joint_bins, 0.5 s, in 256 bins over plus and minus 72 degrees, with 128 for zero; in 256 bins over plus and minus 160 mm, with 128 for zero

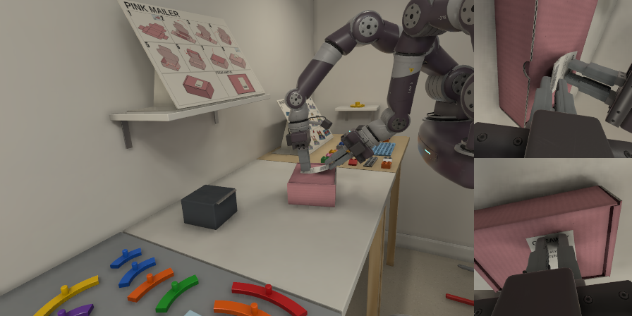R joints -19 45 10 85 3 47 14, 469 -40 883, -13 -1 -99, 6 -100 0, 16. L joints -58 13 58 96 72 -48 74, 391 -46 894, 79 6 -61, 61 4 79, 9. Torso joints 690. Base. Camera 300 878 1181, 40 -88 -27, -92 -39 -8

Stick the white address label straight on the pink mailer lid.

128 128 128 128 128 128 128 43 128 128 119 136 144 152 114 25 128 128 128 128
